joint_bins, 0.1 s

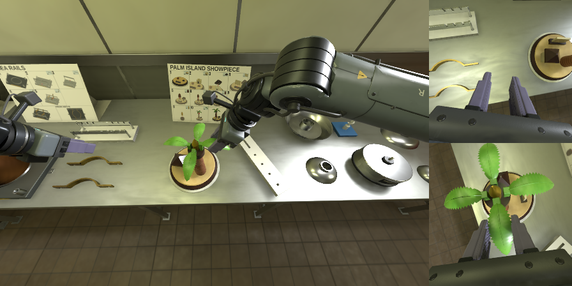R joints 117 31 -96 104 -62 25 -85, 481 -8 270, 8 45 -89, 98 -18 0, 36. L joints 152 74 -126 118 -79 14 -65, 467 377 284, 43 -15 -89, -32 -95 0, 32. Torso joints 554. Base. Camera 231 -2 636, 56 -1 -83, -2 -100 0

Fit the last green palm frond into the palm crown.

127 128 128 129 129 127 128 83 128 128 128 128 128 128 128 87 128 128 128 128
